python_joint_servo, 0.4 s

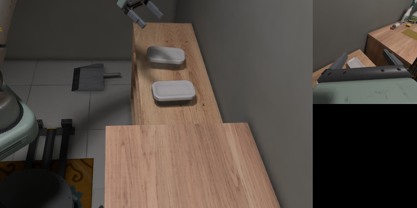R joints -17 31 -13 95 -65 71 -70, 607 -129 1061, 13 -90 -41, -96 -22 16, 110. Torso joints 469. Base. Camera -122 -788 1662, 54 43 -73, 69 -72 8
arm.servo_j([-0.304, 0.542, -0.231, 1.650, -1.139, 1.241, -1.218])
arm.gripper.move(0.110)
torso.move(0.469)
base.move(0.000, 0.000, 0.000)

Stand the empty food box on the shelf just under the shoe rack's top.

arm.servo_j([-0.272, 0.808, -0.034, 1.530, -1.384, 1.197, -1.011])
